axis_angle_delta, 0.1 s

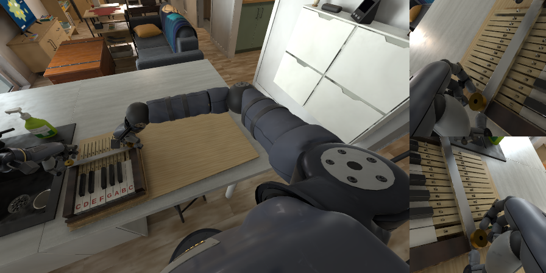R 568 12 987, 0 0 -100, 80 60 0, 21, tips 16 22 107, 17 71 108, 6 44 73, -10 40 64, -22 40 58. L 612 229 988, 0 1 -100, -72 69 1, 21, tips 17 -22 107, 17 -72 107, 7 -44 72, -10 -41 62, -22 -40 57. Base. Camera 112 -41 1497, 51 -34 -79, -55 -83 0

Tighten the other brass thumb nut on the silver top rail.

right position: 0.1 0.0 0.1; rotation: 0.00 0.02 1.00 15.5; thumb: 0.0 0.0 0.0; index: 0.0 0.0 0.0; middle: 0.0 0.0 0.1; ring: 0.0 0.0 0.1; little: 0.0 0.0 0.1
left position: -0.1 -0.1 0.0; rotation: 0.00 0.00 1.00 21.0; gripper: 2.0; thumb: 0.0 0.0 0.0; index: -0.1 0.0 0.0; middle: 0.0 0.0 0.2; ring: 0.0 0.0 0.2; little: 0.0 0.0 0.2
base: 0.0 0.0 0.0
